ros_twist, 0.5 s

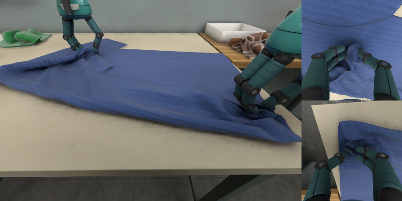R 349 -199 804, 0 1 -100, -1 100 1, 16, tips 0 -16 144, 12 17 146, -12 16 145. L 618 213 810, 1 -2 -100, 1 -100 2, 29, tips 0 23 145, 12 -24 146, -12 -24 146. Base. Head 0 41. Camera 185 0 954, 75 0 -66, 0 -100 0

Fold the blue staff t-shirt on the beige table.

right_twist: {linear: {x: 0.000, y: 0.000, z: 0.000}, angular: {x: 0.00, y: 0.00, z: 0.00}}
right_gripper: {position: 0.021}
right_thumb: {thumb_x: 0.000, thumb_y: 0.005, thumb_z: -0.001}
right_index: {index_x: 0.000, index_y: -0.004, index_z: 0.000}
right_middle: {middle_x: 0.000, middle_y: -0.005, middle_z: -0.001}
left_twist: {linear: {x: 0.000, y: 0.000, z: 0.000}, angular: {x: 0.00, y: 0.00, z: 0.00}}
left_gripper: {position: 0.026}
left_thumb: {thumb_x: 0.000, thumb_y: -0.004, thumb_z: 0.000}
left_index: {index_x: 0.000, index_y: 0.002, index_z: 0.001}
left_middle: {middle_x: 0.000, middle_y: 0.004, middle_z: 0.001}
cmd_vel: {linear: {x: 0.000, y: 0.000}, angular: {z: 0.000}}
head: {pan: 0.00, tilt: 0.00}
